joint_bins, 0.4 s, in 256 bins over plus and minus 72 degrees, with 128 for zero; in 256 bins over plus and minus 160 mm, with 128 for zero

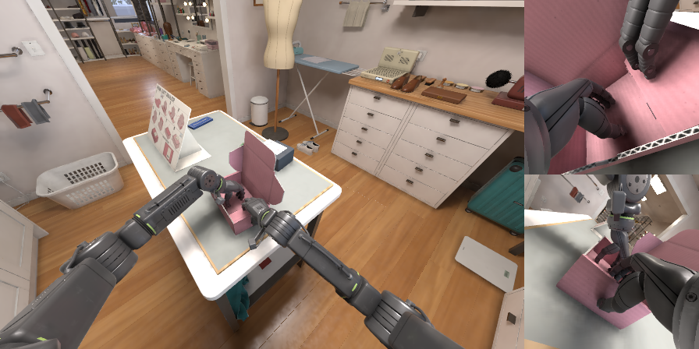R joints 24 16 -49 104 6 -51 26, 521 43 855, 34 21 -92, 77 50 39, 42, tips 13 14 105, 18 68 105, 3 69 105, -10 67 102, -24 66 92. L joints 49 26 -53 72 61 -57 -17, 609 106 825, -1 1 -100, -68 74 2, 42, tips 13 -12 105, 17 -67 105, 4 -67 105, -11 -67 102, -23 -68 92. Torso joints 727. Base. Head 0 43. Camera 134 0 1403, 74 0 -68, 0 -100 0

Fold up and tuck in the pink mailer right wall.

133 127 127 127 136 116 126 63 128 129 127 128 126 128 128 125 128 128 126 128 128 125 128 128 128 128 128 128 128 128 131 128 128 128 128 129 129 128 128 128 128 128 128 128 128 128 128 128 128 128 128 128
